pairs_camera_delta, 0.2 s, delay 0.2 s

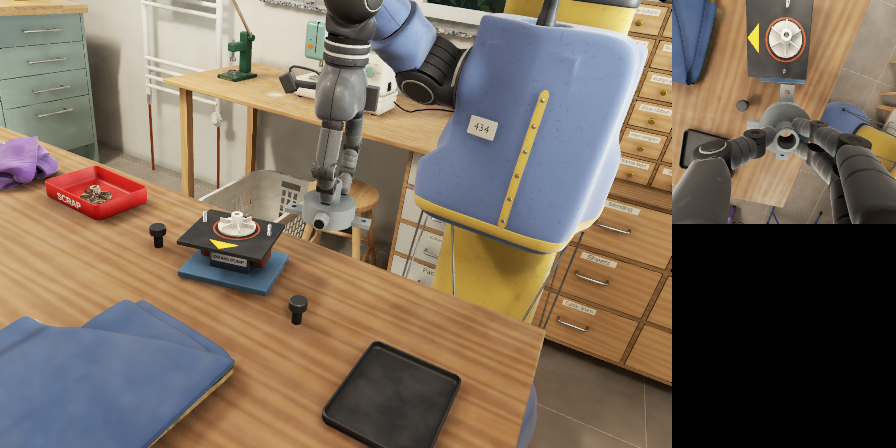R -7 -58 755, -11 86 50, 23 -47 85, 18, tips 0 -21 176, 15 19 178, -15 20 178. Camera 1285, 11 -88 -46

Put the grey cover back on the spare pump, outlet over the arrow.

position x=-98 y=-27 z=+6 rotation rx=+0.3 ry=-0.6 rz=+0.0 grip=-15 thumb thumb_x=+0 thumb_y=+15 thumb_z=-6 index index_x=+0 index_y=-11 index_z=-4 middle middle_x=+0 middle_y=-13 middle_z=-5
